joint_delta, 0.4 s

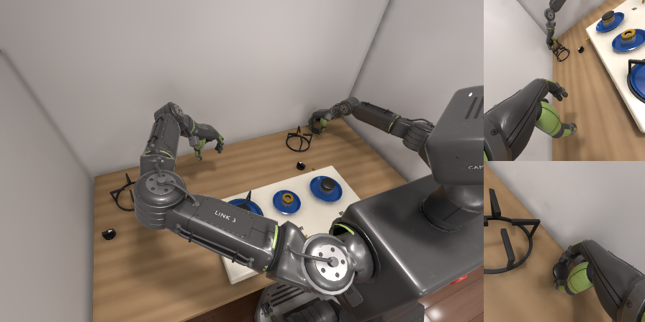R joints 69 37 -75 55 74 -45 1, 673 -290 17, 0 0 -100, 96 26 0, 35, tips 15 21 125, 24 71 126, 7 70 126, -10 40 66, -21 39 60. L joints 107 52 -114 72 137 -66 -68, 543 290 177, 0 0 -100, -25 97 0, 59, tips 14 -10 124, 24 -84 126, 6 -84 125, -10 -40 66, -21 -39 60. Torso joints 452. Base. Camera -42 421 799, 61 -27 -74, -37 -93 3

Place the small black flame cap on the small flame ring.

R499500500500500500500484t501514497i499494499m500495498r500500497l501500497 L500500500500500500500501t500501500i500500500m500500500r500500500l500500500 B500500500
